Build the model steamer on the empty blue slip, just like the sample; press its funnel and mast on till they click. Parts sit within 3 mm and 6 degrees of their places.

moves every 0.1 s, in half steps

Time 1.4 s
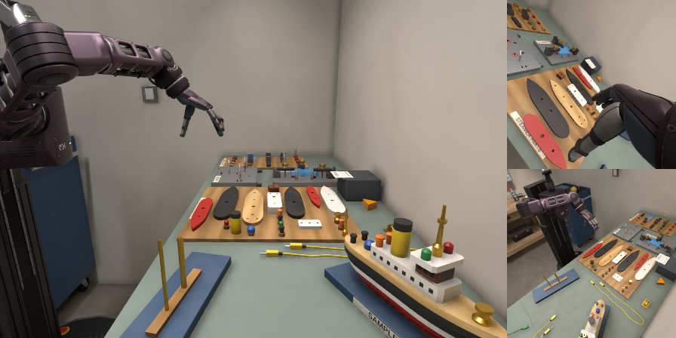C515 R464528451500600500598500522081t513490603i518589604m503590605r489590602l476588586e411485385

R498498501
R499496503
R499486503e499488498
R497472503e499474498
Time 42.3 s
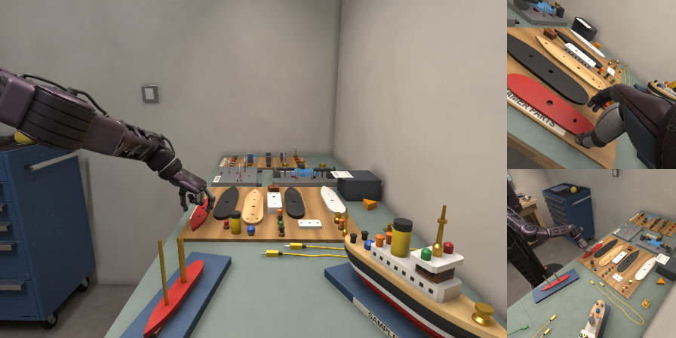C515 R461577438502599512600498496048t512509605i520570605m505569605r492534555l482533550e421511371

R498498499
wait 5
R498510501
R499520502
R500528500
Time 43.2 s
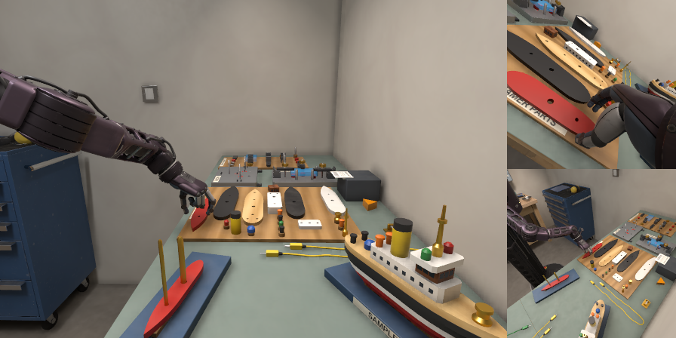C515 R461579438502599512600499496048t512509605i520570605m505569605r492534555l482533550e421512372

R498526499
R496522499
R498518499
R498510499
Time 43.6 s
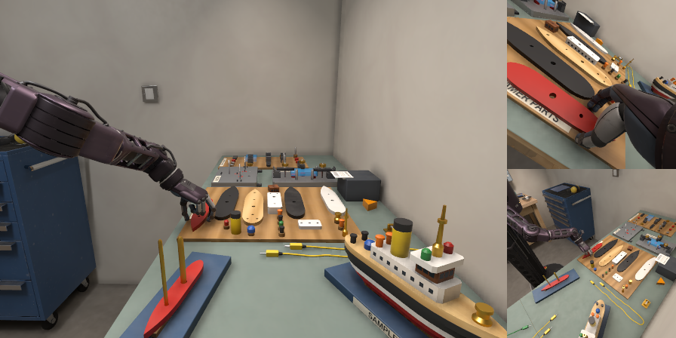C515 R461584438502599512600498496048t512509605i520570605m505569605r492534555l482533550e419514373

hold
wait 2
R498500501t500504500i500495500m500495500
hold
Ri500495500
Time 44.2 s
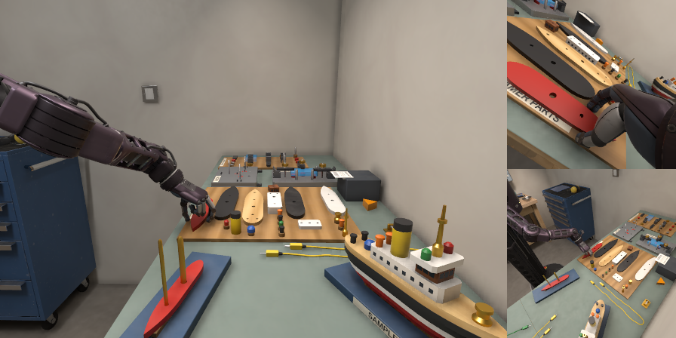C515 R461584438502599512600498496043t512510605i520566605m506567605r492534555l482533550e419514373

Rt500504500i500495500m500495500
Rt500504500i500495500m500495500
Rt500504500i500495500m500495500
Rt500501500i500501500m500495500
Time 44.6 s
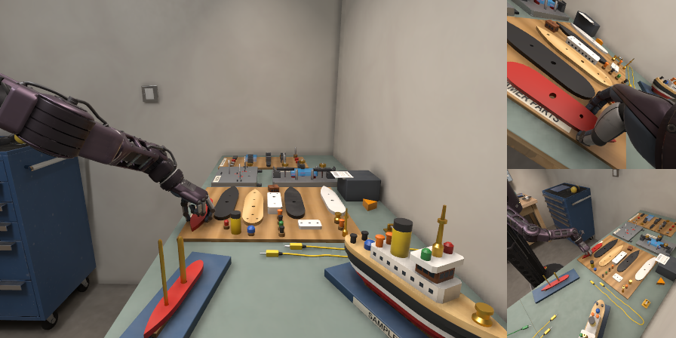C515 R461584438502599512600498496037t512512605i520562605m506563605r492534555l482533550e419514373

Ri500501500m500495500
Rm500495500
Rm500495500
Rm500494500
Rm499496500
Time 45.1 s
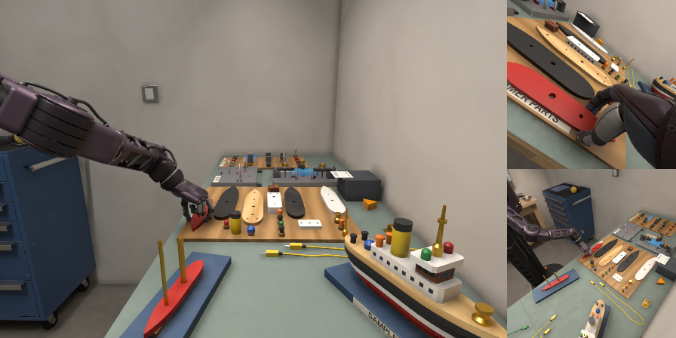C515 R461584438502599512600498496037t512512605i520563605m506561606r492534555l482533550e419514373

Rt501511498i499495499m499495498r500500499
Rt502521495i499490498m499490496r500500498l500500498
R496500501t503527493i499487497m499487495r500500497
R496486499t502525493l501500498
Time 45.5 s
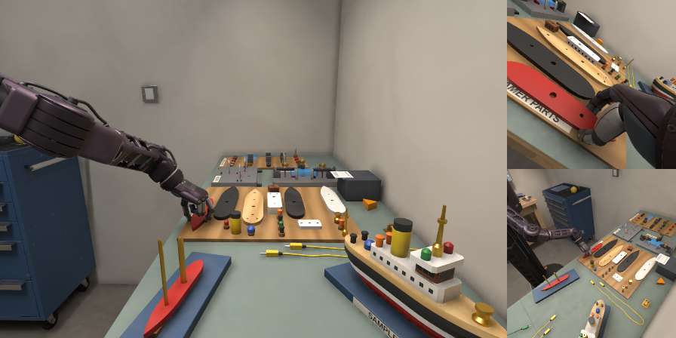C515 R461584438502599512600498496033t513516604i520562605m505560605r492534554l482533548e419514373

R496468499t502525493i499486497m500486495r500500498l501501498
R498456499t501518496i499490498m500490497r500500498
R499450496r500500498l500500498
R501434484r500500498l500500498e521466469
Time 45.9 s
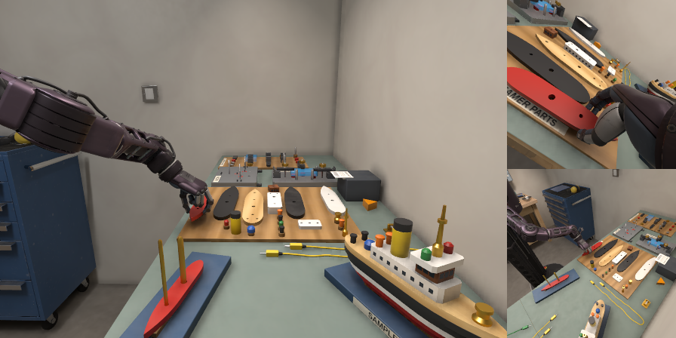C515 R461577438502599512600498496033t512515604i520561605m505560605r492534551l483534546e421511371

R502420465502502501500r500500498e527456449
R503420438502504501500t501520496r500500498l500500498e525452426
R503432416502506499500t501522494i499489497m500488496r500501498l500501498e519456412
R504448399502508499500t502525493i499488497e511456401
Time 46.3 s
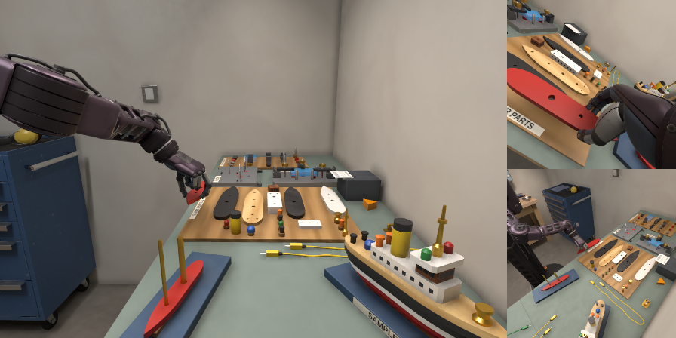C515 R462562427503599513600498494033t512515604i520561605m505559605r492534549l482534544e426502358

R504460389504508501500t502526493i499487497m499487495
R505466387504508501500r499501499l500501499
R507466388502508501500
R506468390502508501500t502523494i498489497m500489496
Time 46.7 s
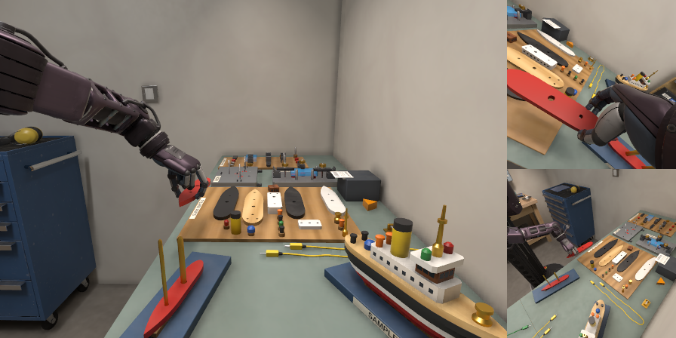C515 R463555405504599515599498488032t511515604i520561605m505559605r491535547l482535543e425493337

R506468390502508499500t502520495i498491498m500490497r500501499
R504468389502508499500t502519496m500491497
R504468389504508501500
R506468390504508501500
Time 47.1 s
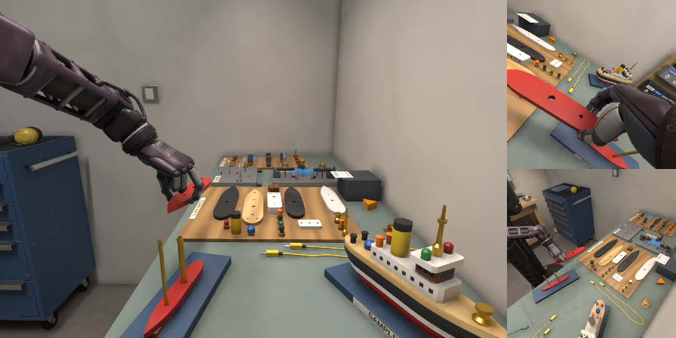C515 R465549383505598517598498483033t512515604i519561605m505559605r491536547l482535542e419479320

R506470390502508501500
R506476391502508499500
R505482395502506501500
R506488398502506501500
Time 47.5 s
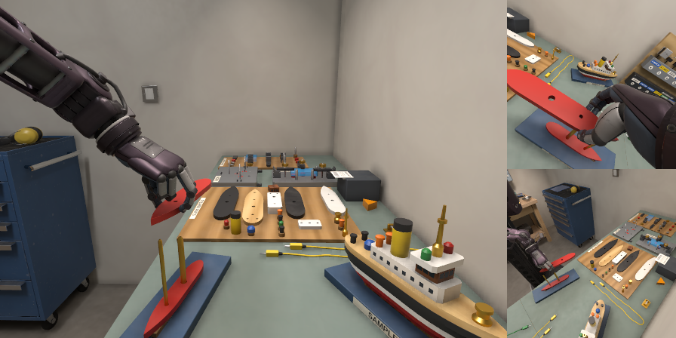C515 R466544361506598519597499478033t512515604i519561605m505559605r491536547l482535542e411464310

R506494406
R504500426
R504502449500502500500t502522495i500490498m500490497
R501502475t502524494i500489498m500489497
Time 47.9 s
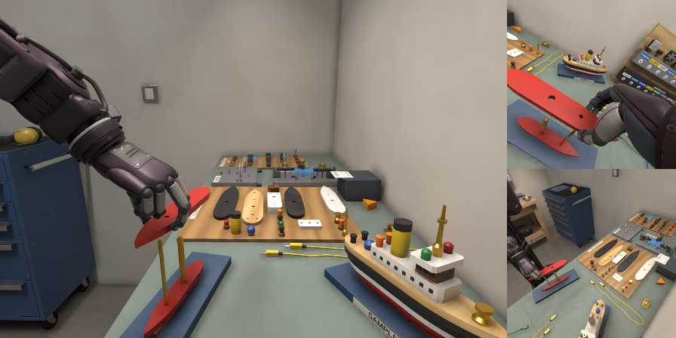C515 R468544345506598520597499476033t512515604i519561605m505559605r491536547l482535542e406457306

R500500492t502519496i500491499m500491498
Ri499491498
hold
hold
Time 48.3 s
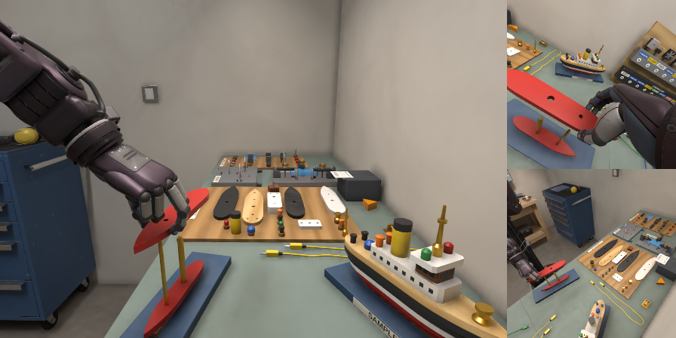C515 R468544344506598520597499475033t512515604i520561605m506559606r491536547l482535542e405457306

hold
hold
R498500506
hold
hold
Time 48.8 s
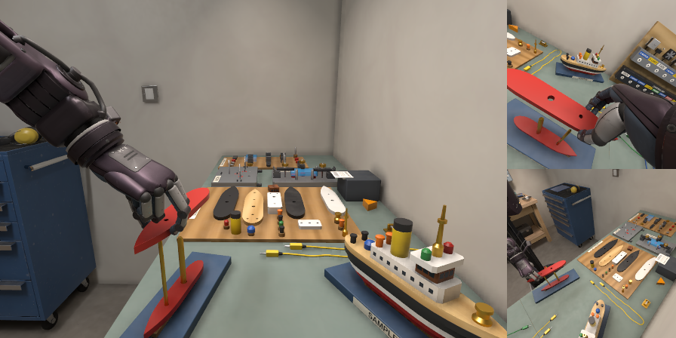C515 R468544344506598520597499475033t512515604i520561605m506559606r491536547l482535542e405457306

hold
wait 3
R486508506500502500500
R476518510500504500500
R477522508499504502500
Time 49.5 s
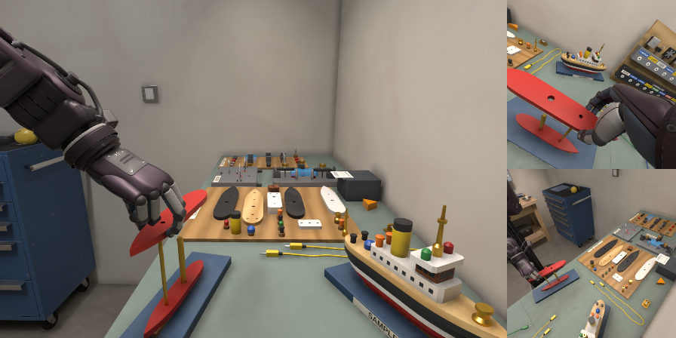C515 R466546345506598519597499474033t512515604i520561605m506559606r491536547l482535542e406458306

R488520507
R495516505
R499510504
R498506501
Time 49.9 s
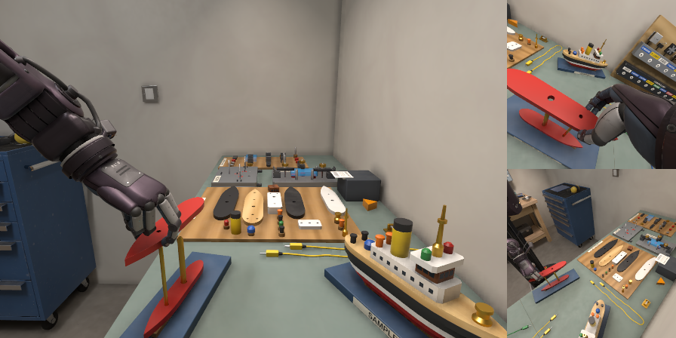C515 R464549345506598519596500473033t512515604i520561605m506559606r491536547l482535542e407460306

R497504503
R496502501
R498502499
R500502500
